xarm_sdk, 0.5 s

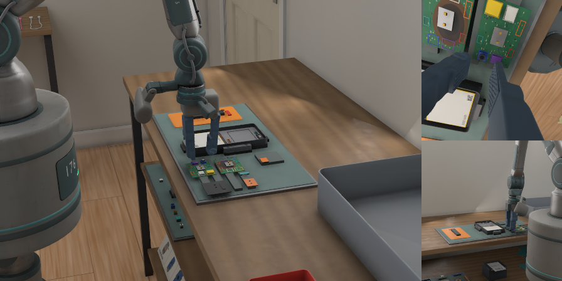R 420 150 41, -1 4 -100, -95 -30 0, 31. Base. Camera 574 -1356 706, -7 92 -39, 100 6 -4
arm.set_servo_cartesian([420.1, 150.2, 41.2, -180.0, 2.2, -72.3])
arm.set_gripper_position(288)
base.move(0.0, 0.0, 0.0)

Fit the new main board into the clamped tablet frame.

arm.set_servo_cartesian([410.5, 101.0, 38.3, -180.7, 0.1, -72.2])
base.move(0.0, 0.1, 0.0)
